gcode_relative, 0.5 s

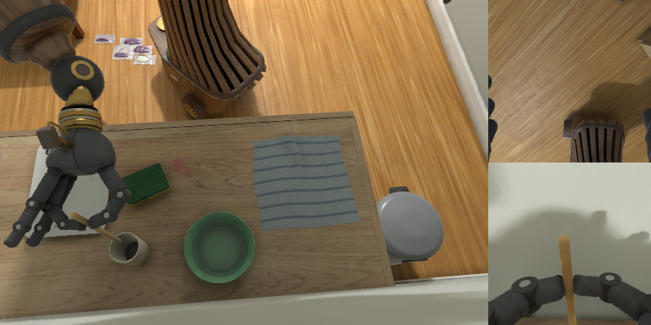R 532 -792 239, 76 -63 -17, -64 -77 0, 3, tips 0 -12 129, 23 89 140, 0 9 130, -23 87 141. L 699 237 113, 0 0 -100, 0 -100 0, 126, tips 0 76 145, 23 -74 147, 0 -74 147, -23 -74 147. Camera 752 -717 713, -23 30 -93, 76 65 2

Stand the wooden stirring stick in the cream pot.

T1 G91 G1 X4.2 Y-5.4 Z-67.5 A0.0 B0.0 C0.0 S0.0
